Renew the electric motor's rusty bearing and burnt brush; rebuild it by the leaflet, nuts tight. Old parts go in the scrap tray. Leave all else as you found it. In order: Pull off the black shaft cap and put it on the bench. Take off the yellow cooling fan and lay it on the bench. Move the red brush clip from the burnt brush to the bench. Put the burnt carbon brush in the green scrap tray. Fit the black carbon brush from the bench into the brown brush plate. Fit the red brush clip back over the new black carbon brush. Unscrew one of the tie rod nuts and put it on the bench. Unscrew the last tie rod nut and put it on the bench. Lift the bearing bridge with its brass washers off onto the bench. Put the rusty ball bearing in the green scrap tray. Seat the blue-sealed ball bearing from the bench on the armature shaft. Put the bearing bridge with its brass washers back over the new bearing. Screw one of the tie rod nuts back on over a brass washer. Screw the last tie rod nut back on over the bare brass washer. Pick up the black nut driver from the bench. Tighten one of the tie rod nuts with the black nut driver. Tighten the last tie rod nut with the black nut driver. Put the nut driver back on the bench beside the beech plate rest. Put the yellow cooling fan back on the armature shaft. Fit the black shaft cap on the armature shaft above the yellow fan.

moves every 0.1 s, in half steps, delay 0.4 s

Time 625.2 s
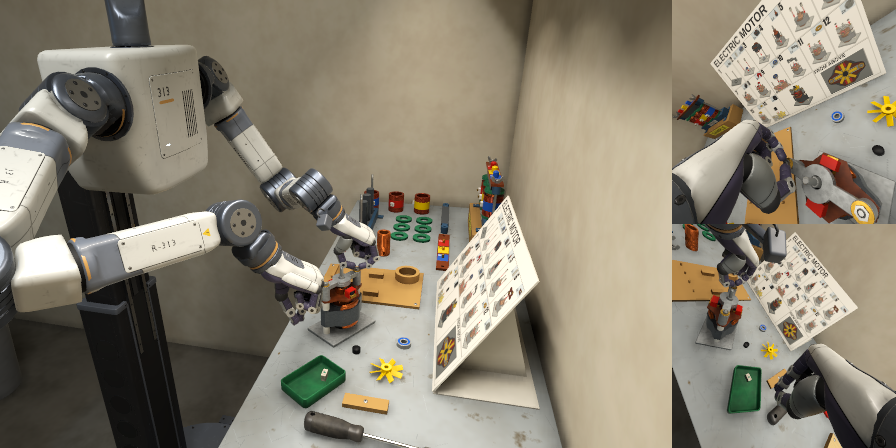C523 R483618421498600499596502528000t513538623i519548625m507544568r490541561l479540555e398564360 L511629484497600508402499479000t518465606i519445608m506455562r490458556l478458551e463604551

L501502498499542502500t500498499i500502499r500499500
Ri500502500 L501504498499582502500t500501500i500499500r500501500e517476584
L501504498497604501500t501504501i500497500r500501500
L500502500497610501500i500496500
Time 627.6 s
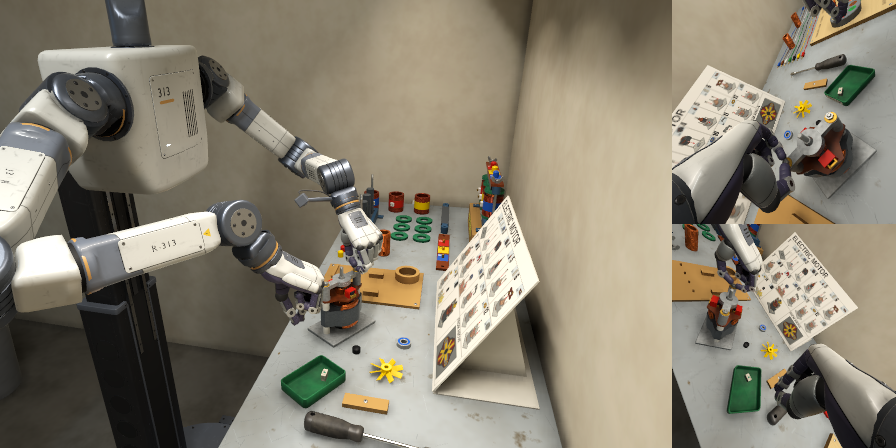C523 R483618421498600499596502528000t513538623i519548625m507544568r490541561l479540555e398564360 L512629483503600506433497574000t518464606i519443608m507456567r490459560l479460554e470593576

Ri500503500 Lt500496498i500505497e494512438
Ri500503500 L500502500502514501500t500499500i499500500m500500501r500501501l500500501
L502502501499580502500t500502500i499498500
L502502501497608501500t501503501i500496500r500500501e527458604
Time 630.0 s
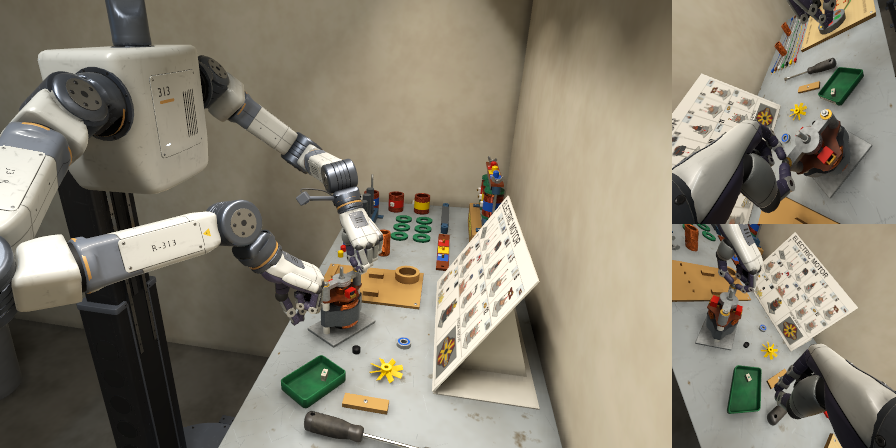C523 R483618421498600499596502528000t513538623i519548625m507544568r490541561l479540555e398564360 L512630483503600506440498580000t518464606i520443608m507456568r490460559l479460554e472590578

L497502501503398499500m500499498r499499499l500499499
L500502500503432499500
L500502500
Ri500502500 L500502500502494501500r500498499l500500499
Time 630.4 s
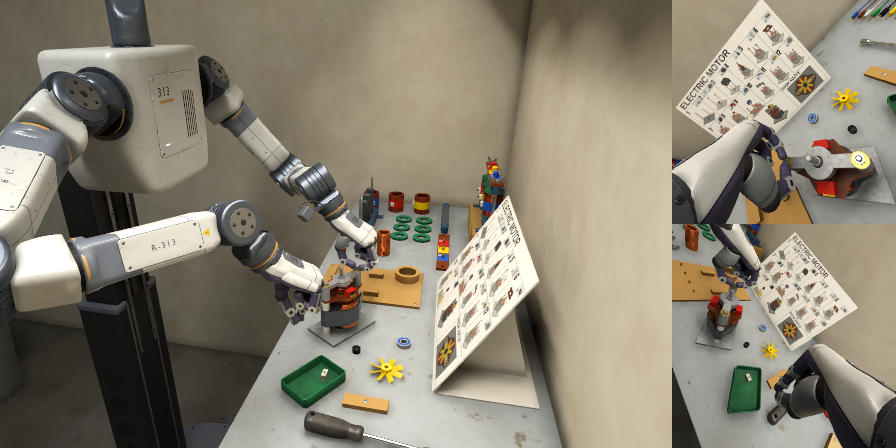C523 R483618421498600499596502528000t513538623i519548625m507544568r490541561l479540555e398564360 L511629484499600508401498516000t519464606i520443608m507456564r490459557l479459552e465602560

hold
hold
L502502501500542500500t500496498i500504497r500501500e515488546
L503502499499586502500t500499500i500501500l500500501
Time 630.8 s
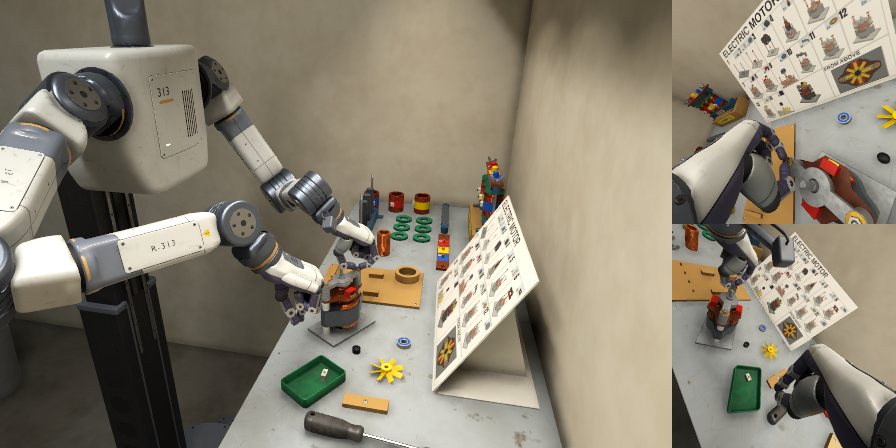C523 R483618421498600499596502528000t513538623i519548625m507544568r490541561l479540555e398564360 L511629484497600508403499477000t518464606i520443608m507455563r490458556l478458551e463604551

L503502499499610502500t500502500i500498500
Ri500503500 L503502499497612501500t500503500i500497500
Ri500503500 L501502498497612501500t500503500e530442597
L501500498497612503500
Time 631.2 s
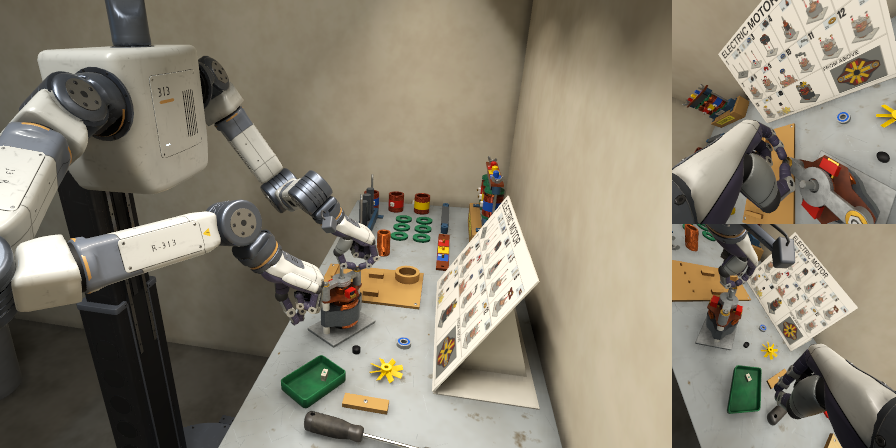C523 R483618421498600499596502528000t513538623i519548625m507544568r490541561l479540555e398564360 L511629483498600508400499494000t518464605i520443608m507455563r490458556l478459551e466602559

L499498497497612503500t500499500
L501498498495610502500t499496501i499505500m500501511r500502510l501502508
L501498498495606502500i498500500
L503498499495602502500t500496501i499499500
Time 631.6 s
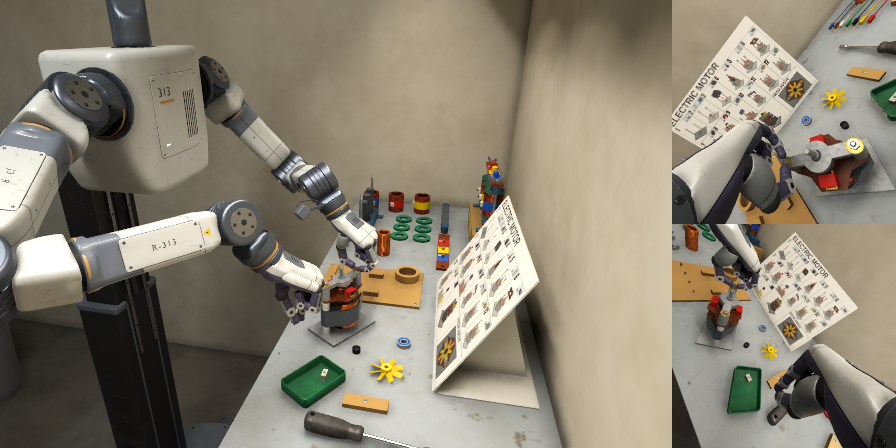C523 R483618421498600499596502528000t513538623i519548625m507544568r490541561l479540555e398564360 L512630483503600508424497565004t518467605i520441608m507455563r490458556l478458551e472591577

L501500498497602501500t500502500i500501500
L500500496497602501500t500500498i501506498r500499500
Ri500502500 L500498496497546501500t500499498m500500497r500500498l501500498e521486478
L501500498499466502500t501497498r500500497
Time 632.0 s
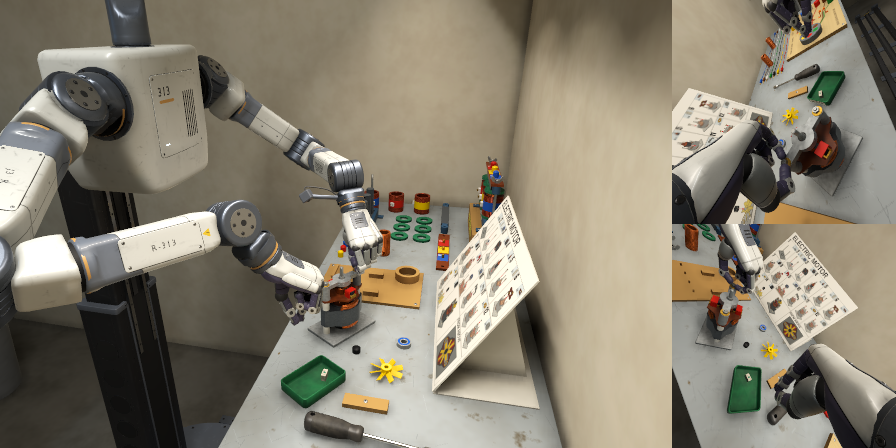C523 R483618421498600499596502528000t513538623i519548625m507544568r490541561l479540555e398564360 L512630483505600503489498599000t517464606i518441608m507457573r490460565l478461559e480580581

L500500504500412500500t501495499m500500497r500500497l501500497e460528538
L500500506501400498500t501494498i501504498m500500497r500500497
L499500504501396498500i501505498m500500497r500500497l500500498
L499502502503394499500i501507497m500500497r500500497l500500498e456554492
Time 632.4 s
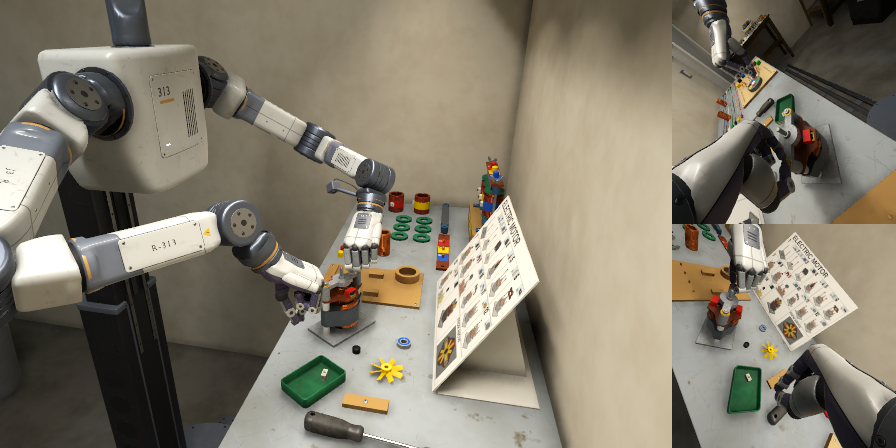C523 R483618421498600499596502528000t513538623i519548625m507544568r490541561l479540555e398564360 L512630482505600499534499594000t518465606i519444607m507456572r490460565l479460558e484576578

Ri500503500 L499502502501390498500t501494497i501508496m500500497r500500497l500500498
Ri500503500 L501502503501388498500m500500497r500499497l500499498
L500502504503390497500m500500497l500499498
L499502504503388497500m500500497r500499498l500499498
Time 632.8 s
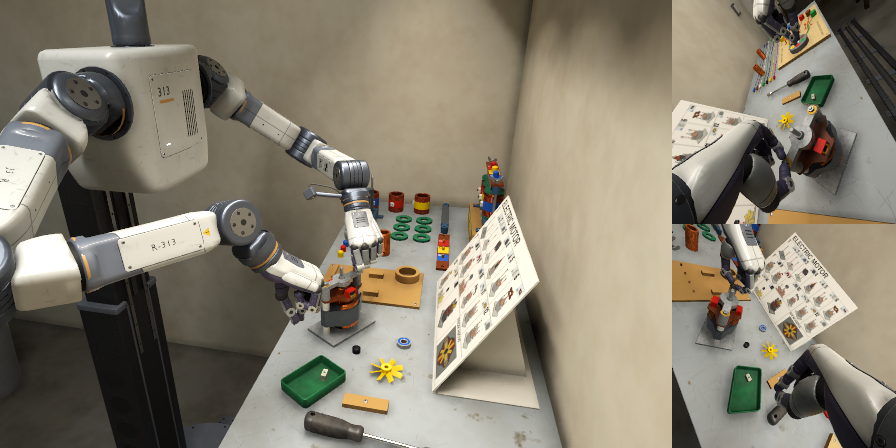C523 R483618421498600499596502528000t513538623i519548625m507544568r490541561l479540555e398564360 L512629483505600504465498594000t517464606i519442608m507456568r490460561l479460556e475585581

L499502502503388499500e474548398
L497502501503388499500
L498502499503434499500t501497499i501503499m500499500
L500502500503516499500t500499500i500499500m500500501r500500501l500500501
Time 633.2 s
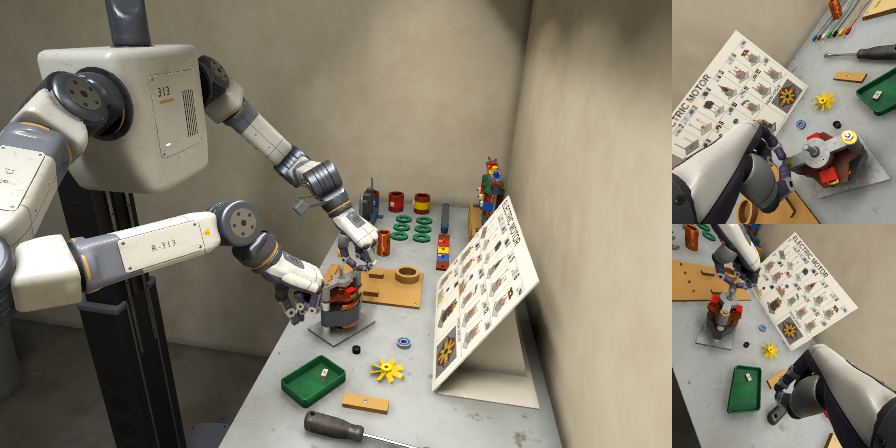C523 R483618421498600499596502528000t513538623i519548625m507544568r490541561l479540555e398564360 L512629483501600507410498544000t517464606i519443607m507456565r490459558l479459553e468598568

Ri500502500 L501502498500582500500t500502500i500498500
L502502501497606501500t500503500i499497500e527458604
L502502501497610501500
L503500499497610501500t500501500
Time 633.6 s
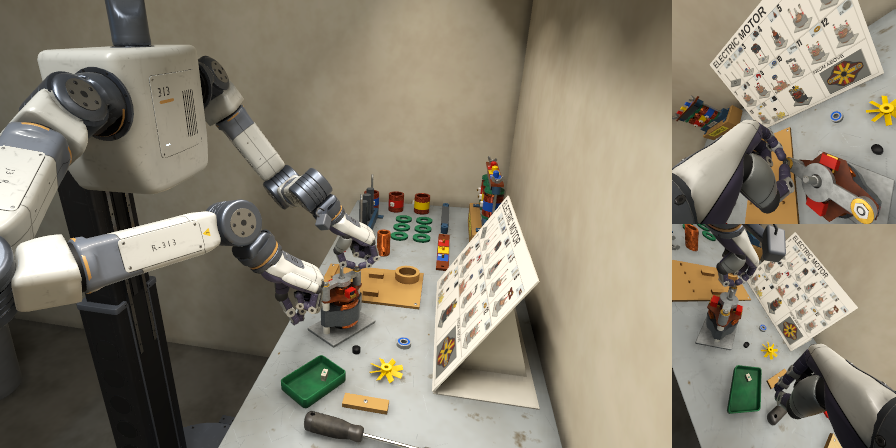C523 R483618421498600499596502528000t513538623i519548625m507544568r490541561l479540555e398564360 L511629484497600508401498489000t517464606i519444607m507456563r490459557l478459552e465602556

L500498496497610503500
Ri500503500 L500498496497610503500i500499500m500500501
Ri500503500 L501498498495608502500t501496500i501504500m499500510r500501508l501502507
L503498499495606502500e550436510
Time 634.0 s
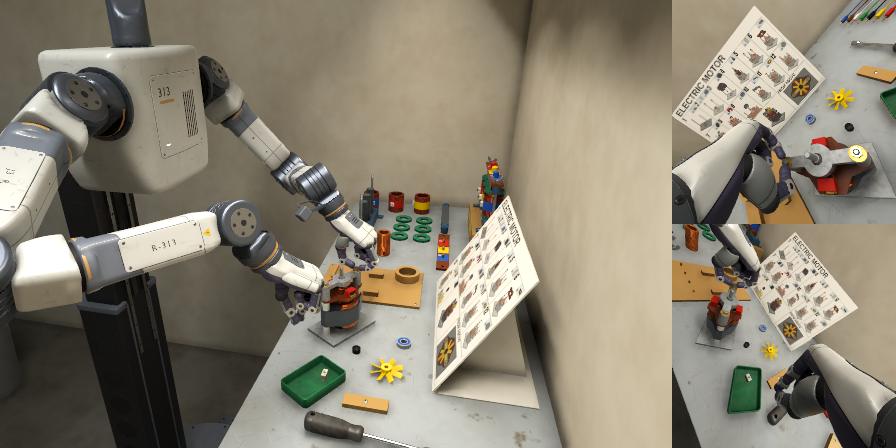C523 R483618421498600499596502528000t513538623i519548625m507544568r490541561l479540555e398564360 L512630484502600508418498557004t517467606i518441607m507456564r490459558l478459553e471593575

L503498499495602502500t500496500i500505500
L501500498497600501500t500501500i500501499
L499500497497580501500t500499499i500504498m500500499r500499499l500500499
L501500498499508502500t500496497i501506496m500500497r500500497l500500497
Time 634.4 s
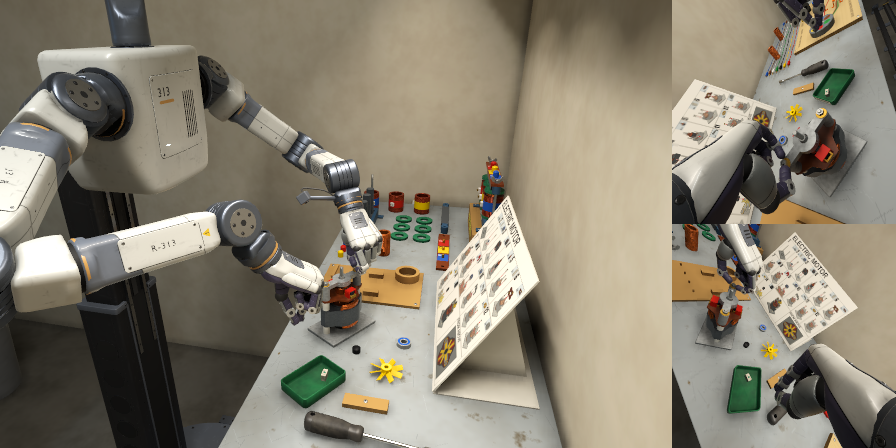C523 R483618421498600499596502528000t513538623i519548625m507544568r490541561l479540555e398564360 L511630483505600503481498598001t517465606i519442608m506457570r491460562l479461556e480580582

L502500501500438500500t500496498i501504498l501500497e472518528
Ri500502500 L500500504501404498500m500500497r500500497e456534537
L499500504501400498500i501504498m500500497r500500497l501499497
L499500504501396498500t501496498i501506497m500500497
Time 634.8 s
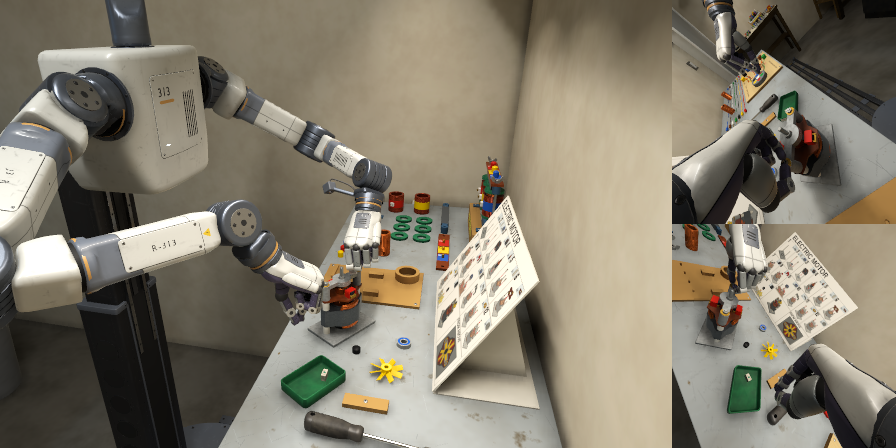C523 R483618421498600499596502528000t513538623i519548625m507544568r490541561l479540555e398564360 L512630482505600499539499592000t518465606i518443608m506456573r490460565l479461559e485576577

L499502502501392498500t501494497i501508496m500500497r499500497
L499502502501388498500m500500497r499500497l500500498
L499500504503388499500t501494498m500500497l500500498
Ri500503500 L499500502503388499500m500500497r500499498l500500498
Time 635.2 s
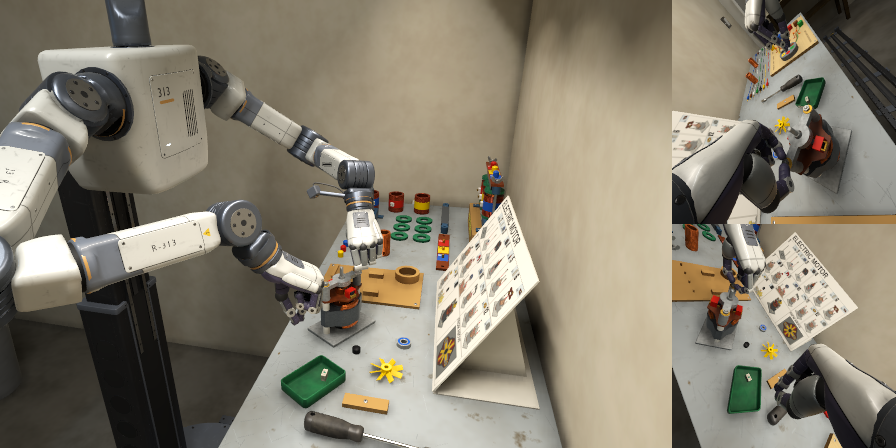C523 R483618421498600499596502528000t513538623i519548625m507544568r490541561l479540555e398564360 L512629483505600503476498597000t517464605i519443608m506456569r491460561l479461555e477583582

Ri500503500 L499502502503390497500r500499498l500499498
L499502502503388497500m500499498
L497502501503392499500
L497502501503426499500r500498499l500499499
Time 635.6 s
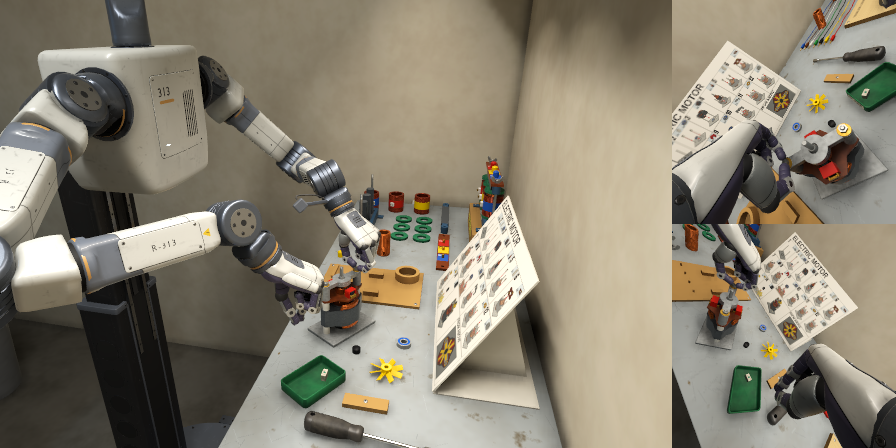C523 R483618421498600499596502528000t513538623i519548625m507544568r490541561l479540555e398564360 L512629483501600507416497554000t518464606i518443608m506456565r490460558l479460553e469596571

L500502500503468499500
hold
Ri500502500
L500502500
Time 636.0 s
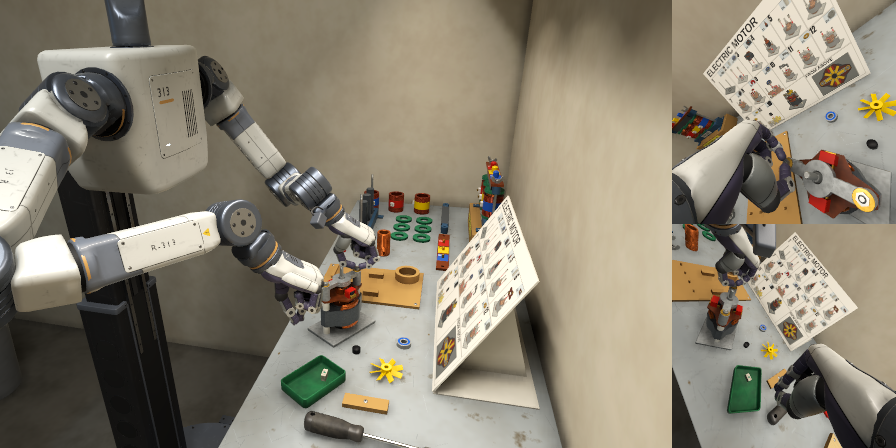C523 R483618421498600499596502528000t513538623i519548625m507544568r490541561l479540555e398564360 L511629484497600507401498483000t518464606i518443608m506455563r490459557l478459551e464604552

L500502500499518502500t500497499i501504498
L503502499499560502500t500499500i500501500e514482563
L503502499499594502500t500502500i500498500
L502502501497608501500t500504501i499497500
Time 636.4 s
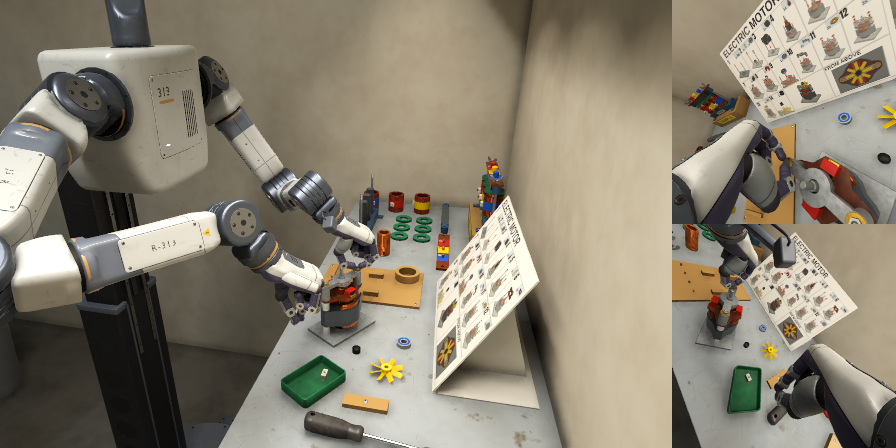C523 R483618421498600499596502528000t513538623i519548625m507544568r490541561l479540555e398564360 L511629484497600508403499477000t518464606i519444608m506455563r490458556l478458551e464604551

Ri500503500 L502502501497610501500t500503500e527450602
Ri500503500 L501500498497610501500i500498500
L500500496497610503500t500499500
L500500496497610503500t500499500
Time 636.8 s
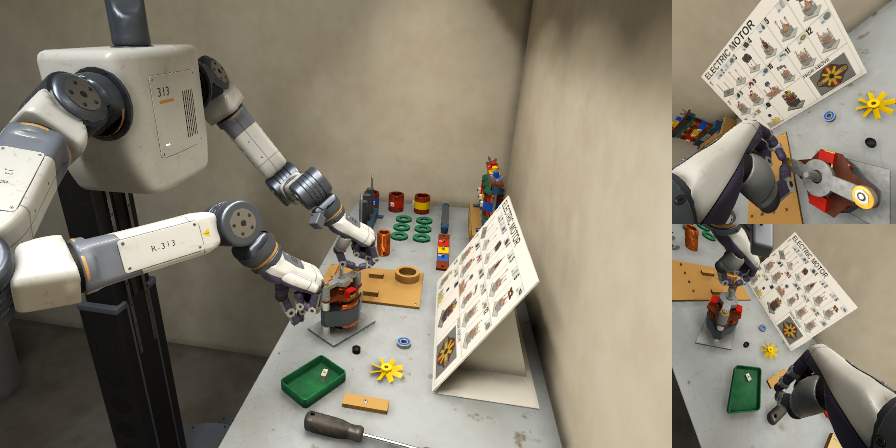C523 R483618421498600499596502528000t513538623i519548625m507544568r490541561l479540555e398564360 L511629483500600509402498521001t518465606i518443608m506455563r490457556l478458551e467599566

L501498498495608502500t500495500i501505500m500501511r500502510l501503509
L503496499495604502500i500501500e549436512
L503498499495602502500t500496500
Ri500502500 L503498499497604503500t500501499i500503498
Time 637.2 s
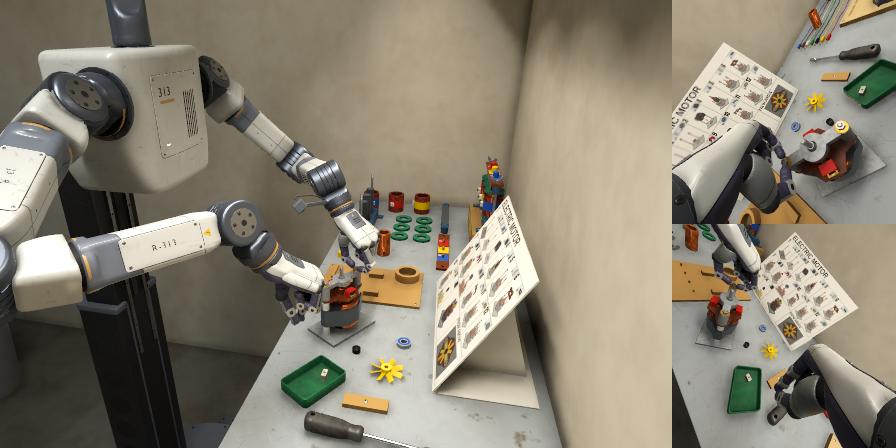C523 R483618421498600499596502528000t513538623i519548625m507544568r490541561l479540555e398564360 L511630483504600507444497583004t518467606i518440608m506455563r490457556l478458551e475587580

L499498497497586503500t500499498i501506497m500500499r500500499l500499499
L501498498497516501500t500497497i502509496m500500497r500500497l501500497
L502500501500444500500t500495497m500500497l501500497e475516527
L499500504501406498500m500500497r500500497l501500497e456532537
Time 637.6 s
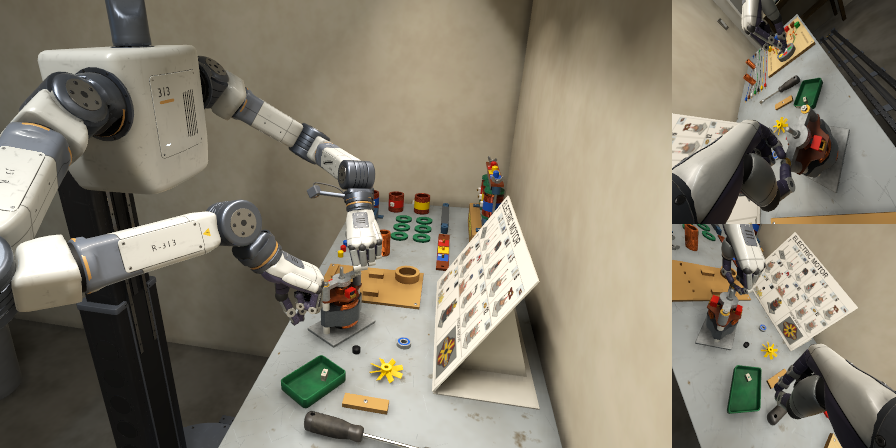C523 R483618421498600499596502528000t513538623i519548625m507544568r490541561l479540555e398564360 L512630483505600501513498599001t518464607i518440609m506456573r490460566l479461559e484577579

L499500504501398498500t501494498i501506497m500500497r500500497
Ri500503500 L499502504501398498500m500500497l500500498
Ri500503500 L499502502503398499500m500500497r500500497l500500498
L499502502503394499500m500500497l500500498
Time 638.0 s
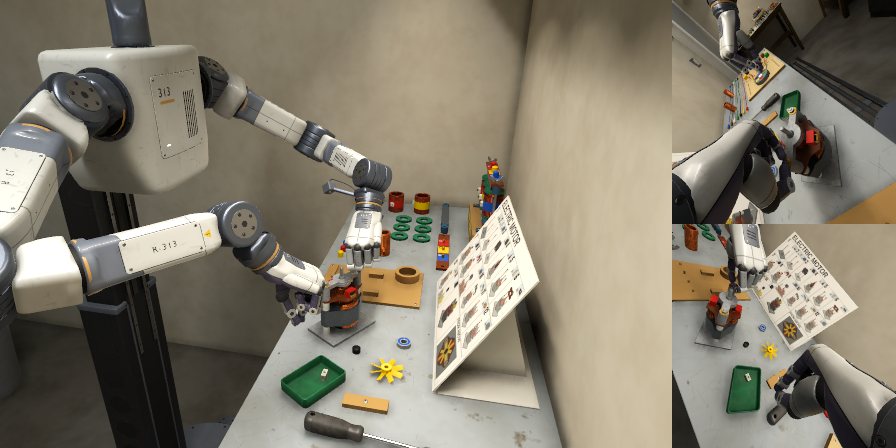C523 R483618421498600499596502528000t513538623i519548625m507544568r490541561l479540555e398564360 L512629482505600501513499599000t518465605i519443607m506456571r490460563l479461557e481579581

L499502502503390499500
L497502501501388496500m500500497r500499498l500499498
L497502501503388497500
L497502501503390499500
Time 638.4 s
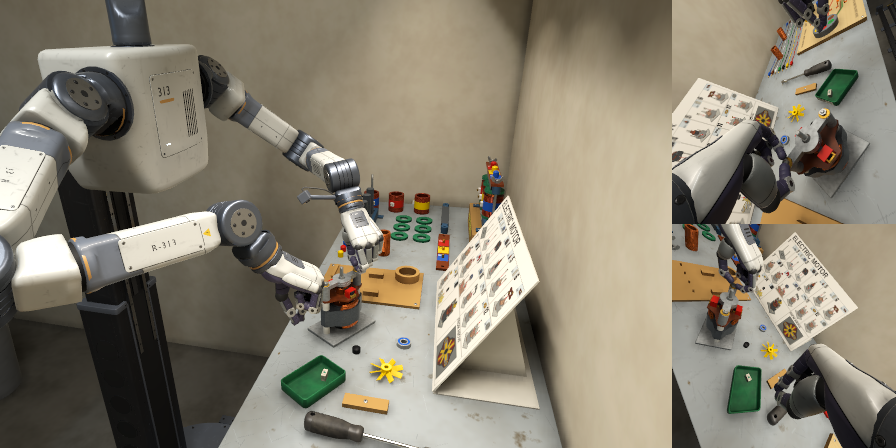C523 R483618421498600499596502528000t513538623i519548625m507544568r490541561l479540555e398564360 L512629483504600505445497583000t518464605i520443608m506456567r490460560l479461554e474588579

Ri500502500 L497502501503392499500t500495498m500499499r499499499l500499499
L500502500503450499500t500498499i500503499
L503502499502530501500t500501500i500499500m500500501r500500501l500500501e510490530
L503502499500590500500t501503500i500497500r501501501l500501501
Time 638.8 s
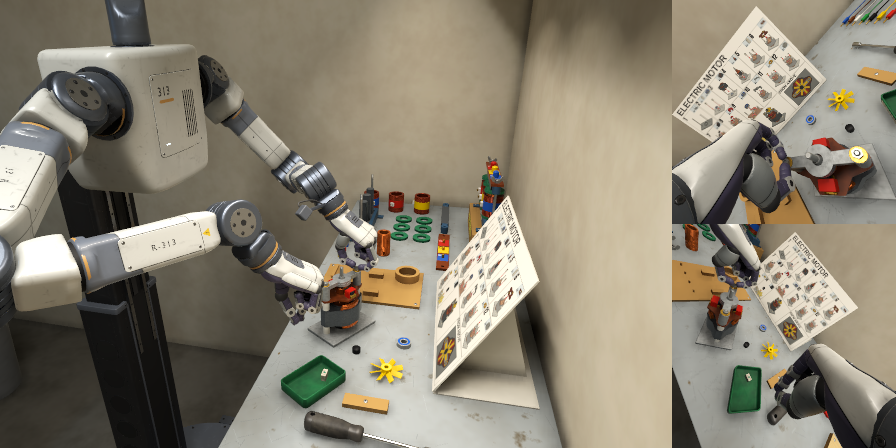C523 R483618421498600499596502528000t513538623i519548625m507544568r490541561l479540555e398564360 L511629484500600508402498522000t518464605i520443608m506456564r491459558l479460552e467600562

L502502501497608501500
L502500501497610501500
L501498498497610501500i500498500m500500501r500500501l501500501e536436584
Ri500503500 L500498496497610501500t499500501i499499500m500501505r500501503l500500502
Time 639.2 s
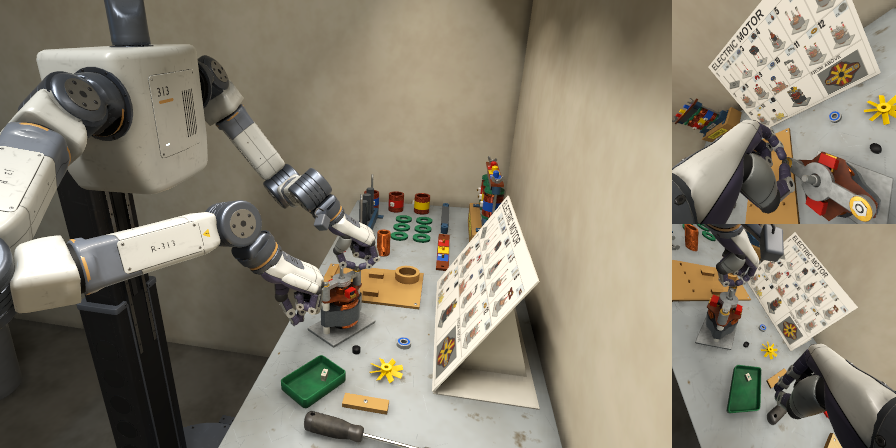C523 R483618421498600499596502528000t513538623i519548625m507544568r490541561l479540555e398564360 L511629483499600508400498508001t518465605i519443608m506456564r490459558l478460552e467600563

Ri500503500 L501498496497610503500t499499501i499502500m500500510r499501507l500501507
L501498496497608503500t499496501i499505500r499500507
L501498498495604502500t499495500i500505500
L501498498497602503500t500496500i500503500
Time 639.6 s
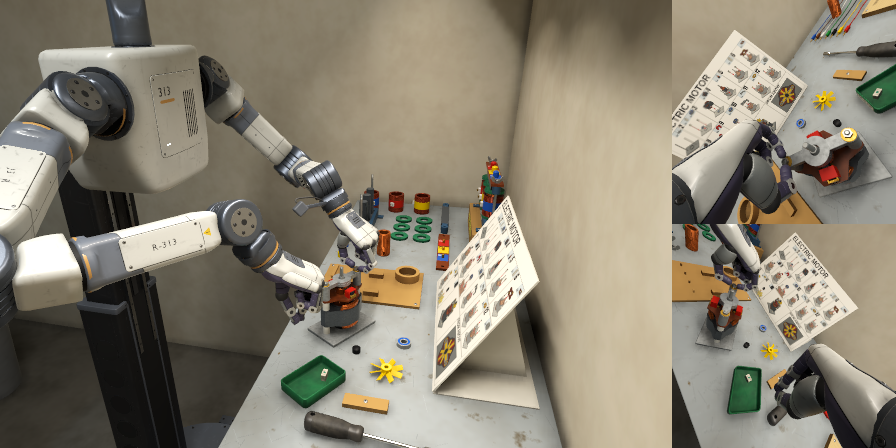C523 R483618421498600499596502528000t513538623i519548625m507544568r490541561l479540555e398564360 L512630483504600507433497575004t519467605i519440608m506456565r491459559l479460553e474588579

L501500498497604503500t500501499i500502499
L501500496497568503500t500499498i501505497m500500498r500500498l501499498
Ri500502500 L501500498497492501500t500496497i501507495m500500497r500500497
L502500501501428498500i501505497m500500497l501499497e470518534
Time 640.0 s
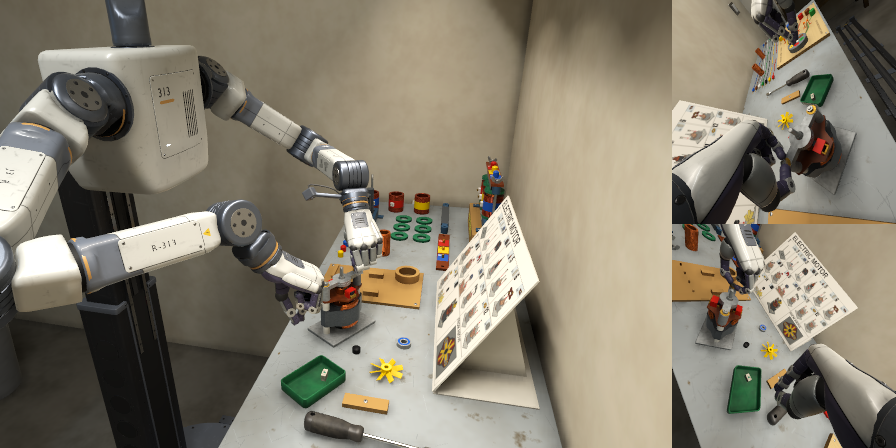C523 R483618421498600499596502528000t513538623i519548625m507544568r490541561l479540555e398564360 L511630483506600502501498600000t518464607i518442609m506456574r490460566l478461559e482578581

L499500504503404499500t501496498i501504498m500500497r500500497e459532534
L499500504501400498500m500500497r500500497l500500498
L499500502501398498500t501495498i501506497m500500497l500500498
L499500502503394499500m500500497r500500497l500500498
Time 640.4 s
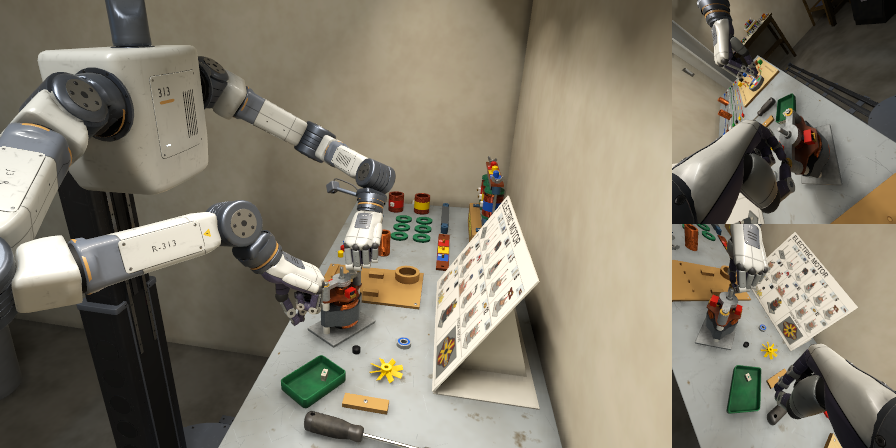C523 R483618421498600499596502528000t513538623i519548625m507544568r490541561l479540555e398564360 L512630482505600500524499597000t518465606i519443608m506456572r490460564l479460558e483578580

L499500502503392499500t500494498i501508496m500500497l500499498
L499500502503392499500m500500497r500499497l500499498
Ri500503500 L499500502501390496500m500500497r500499497l500499498
Ri500503500 L499502502503390497500m500500497l500499498
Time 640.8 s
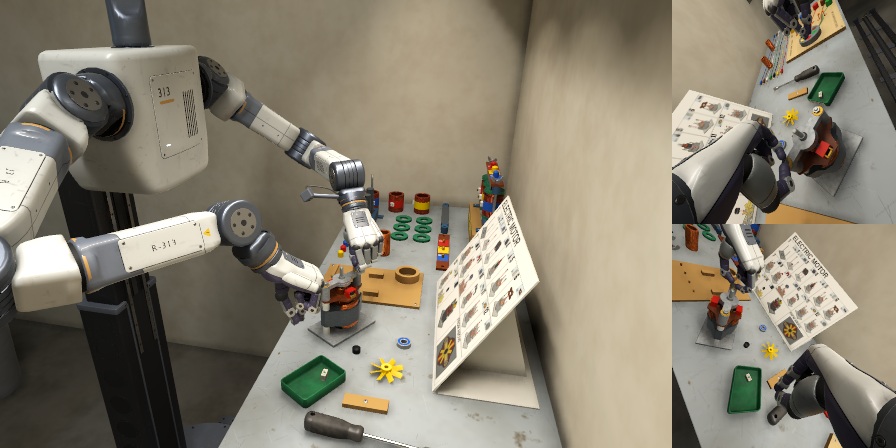C523 R483618421498600499596502528000t513538623i519548625m507544568r490541561l479540555e398564360 L512629483504600504456498590000t518464605i518443608m506456568r490460561l479460555e475586581

L499502502503390499500
L497502501503396499500m500499499r500499499
L497502501504432500500
L499502502504472501500
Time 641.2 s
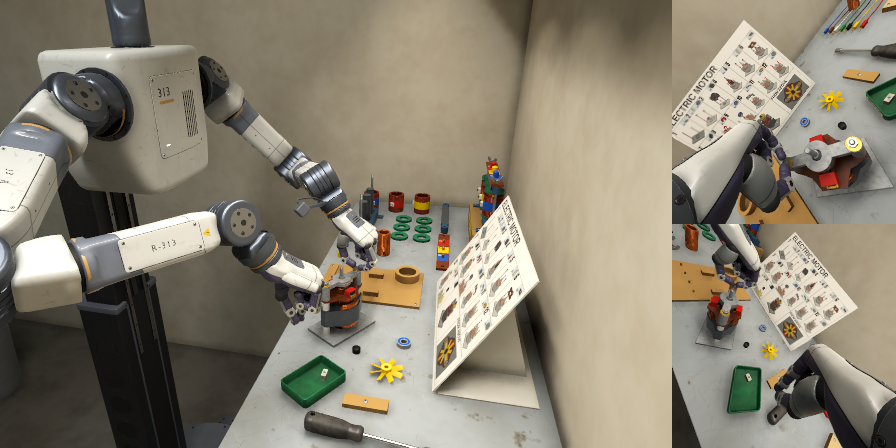C523 R483618421498600499596502528000t513538623i519548625m507544568r490541561l479540555e398564360 L512629483501600507406498535000t518464606i518443608m507456564r490459557l478459552e468599566

L500502500502494501500
Ri500502500
hold
L500502500500522500500t500497499i501504498
